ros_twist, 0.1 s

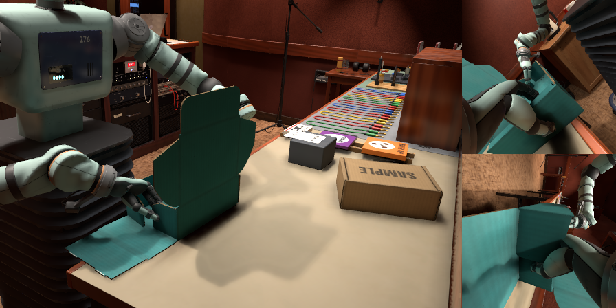R 444 -114 857, 77 5 -64, 0 100 7, 0, tips 11 35 104, 17 44 105, 7 44 106. L 426 82 864, -3 -22 -97, 8 97 -22, 49, tips 13 -11 105, 18 -71 105, 4 -73 105. Base. Camera 910 -662 1278, -44 82 -36, 87 49 4

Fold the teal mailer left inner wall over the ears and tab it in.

right_twist: {linear: {x: 0.000, y: 0.000, z: 0.000}, angular: {x: 0.00, y: 0.00, z: 0.00}}
right_gripper: {position: 0.000}
right_thumb: {thumb_x: 0.000, thumb_y: 0.000, thumb_z: 0.000}
right_index: {index_x: 0.000, index_y: 0.000, index_z: 0.000}
right_middle: {middle_x: 0.000, middle_y: 0.000, middle_z: 0.000}
left_twist: {linear: {x: 0.005, y: 0.015, z: -0.042}, angular: {x: 0.33, y: -0.10, z: 0.00}}
left_gripper: {position: 0.040}
left_thumb: {thumb_x: -0.001, thumb_y: -0.019, thumb_z: -0.010}
left_index: {index_x: 0.000, index_y: 0.000, index_z: 0.000}
left_middle: {middle_x: 0.000, middle_y: 0.000, middle_z: 0.000}
cmd_vel: {linear: {x: 0.000, y: 0.000}, angular: {z: 0.00}}
